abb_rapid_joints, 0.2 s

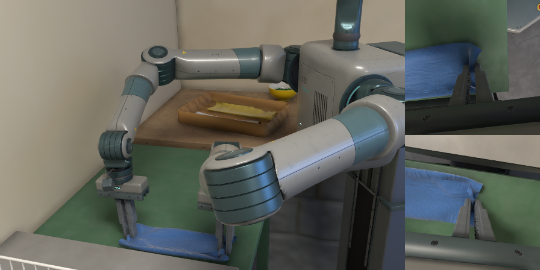R joints 95 11 -115 82 -78 66 5, 641 -13 14, -3 2 -100, 88 -47 -4, 8. L joints 93 31 -114 135 -107 72 -11, 408 115 14, 3 -2 -100, -88 47 -4, 10. Torso joints 740. Base. Camera 614 947 694, -18 -90 -39, -98 21 -4
T_ROB_R: MoveAbsJ [95.4,11.3,-115.3,81.7,-78.4,66.5,4.7], vmax, fine, tool0;
T_ROB_R: g_MoveTo 8.5;
T_ROB_L: MoveAbsJ [93.2,30.9,-114.1,135.3,-106.9,71.9,-11.4], vmax, fine, tool0;
T_ROB_L: g_MoveTo 9.9;
Set_torso [740.1];
Set_base [0.0,0.0,0.0];

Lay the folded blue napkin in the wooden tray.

T_ROB_R: MoveAbsJ [95.3,11.2,-115.5,82.4,-78.7,66.3,5.5], vmax, fine, tool0;
T_ROB_R: g_MoveTo 7.7;
T_ROB_L: MoveAbsJ [93.0,30.5,-114.1,134.3,-106.8,71.8,-11.9], vmax, fine, tool0;
T_ROB_L: g_MoveTo 0.0;
Set_base [0.0,0.1,0.0];
